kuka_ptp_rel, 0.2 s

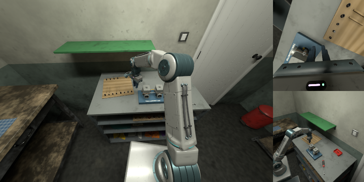R joints -11 37 21 85 -13 61 77, 577 245 134, 0 1 -100, 67 74 1, 18. Torso joints 509. Camera 3 160 672, 69 9 -72, 13 -99 0

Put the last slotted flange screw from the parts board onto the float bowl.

PTP_REL {A1 -1.10, A2 4.43, A3 2.50, A4 -3.86, A5 -3.83, A6 0.64, A7 -12.21}
